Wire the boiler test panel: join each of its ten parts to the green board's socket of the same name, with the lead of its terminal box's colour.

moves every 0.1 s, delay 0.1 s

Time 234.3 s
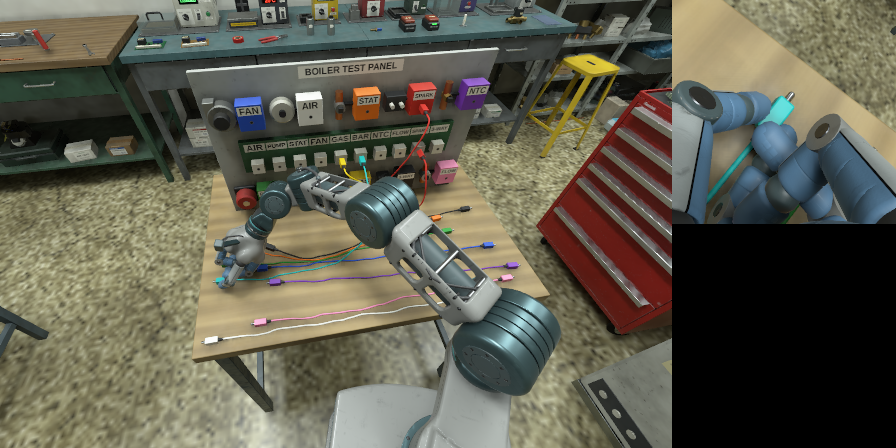C550 R432670353441575471485525596000t500474658i477500598m500485634r500500650e522596338 E509550

R520469507500516499500e527474480
R524473510500519499500
R528477513500519500500
R530482516500519500500
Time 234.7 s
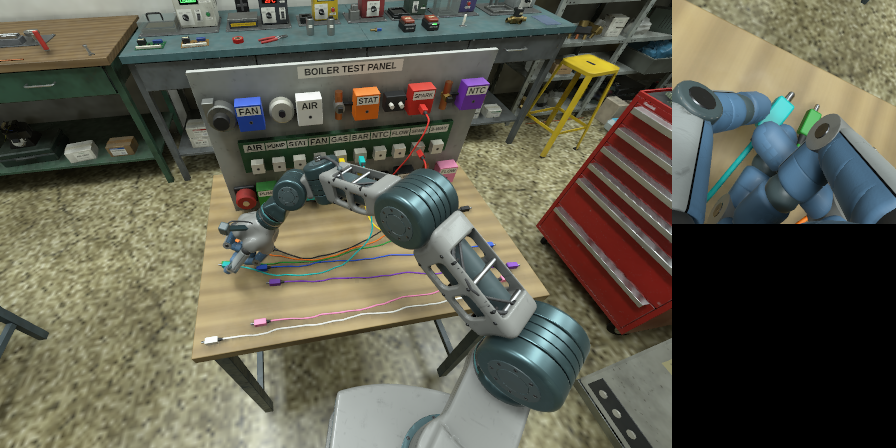C550 R440658357436576485508525596000t500474658i477500598m500485634r500500650e532585330 E509550

R531487518500520500500
R532490519500520499500
R532492520500519499500
R531495521500519500500
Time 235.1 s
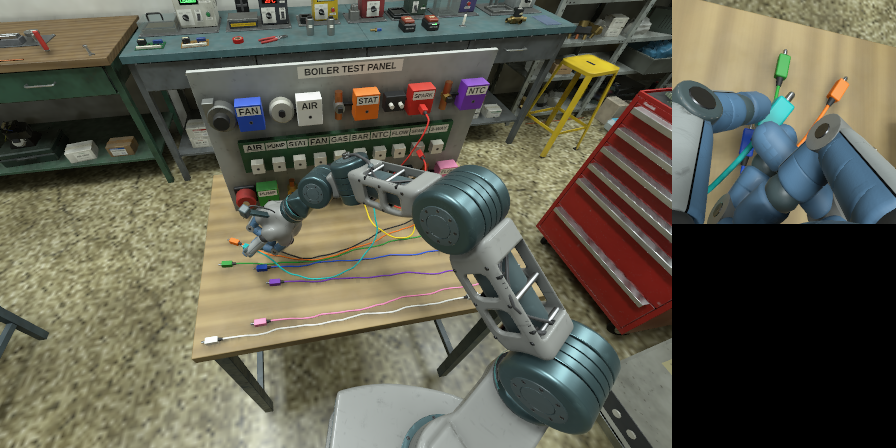C550 R453652365435576504535525590000t500474658i477500598m500485634r500500650e544576322 E509550

R530497521500519500500
R530498521500519499500
R529500522500520499500
R529501523500520500500e510497489
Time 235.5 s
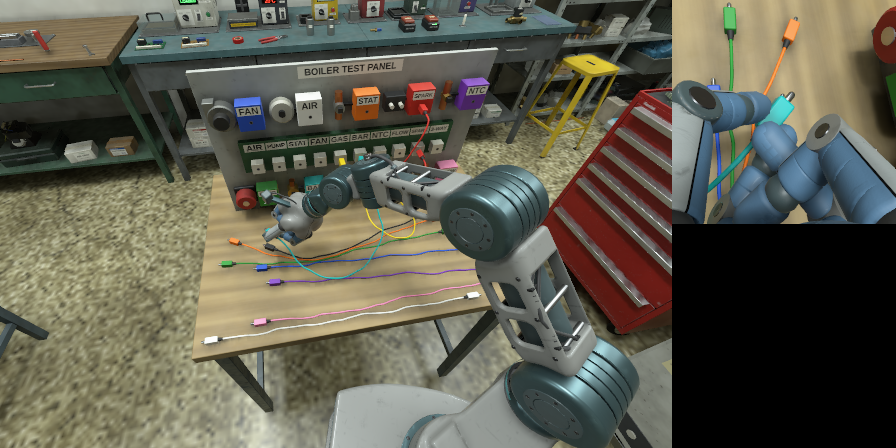C550 R466651375439576522559525577000t500474658i477500598m500485634r500500650e551571316 E509550

R528503523500519500500e509500490
R527503524500520500500
R526506524499520499500
R524506525500519499500
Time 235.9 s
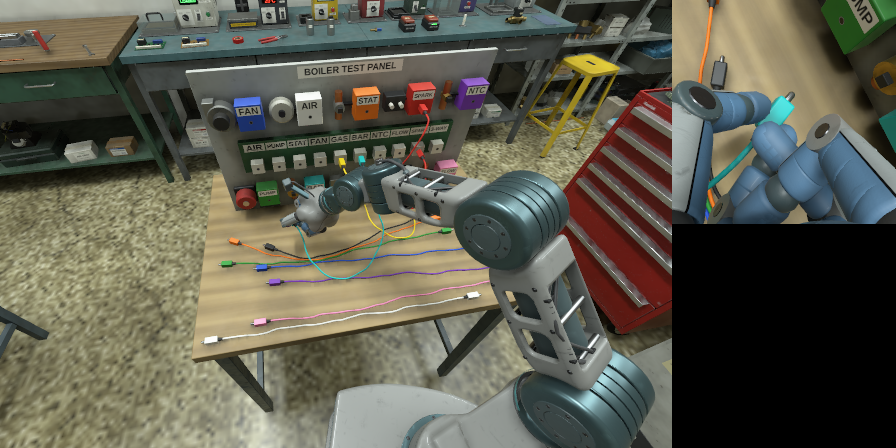C550 R478653385447576538578526557000t500474658i477500598m500485634r500500650e554570312 E509550

R523508526500519500500
R521509526500520500500
R518509527500519500500
R515507525500514499500
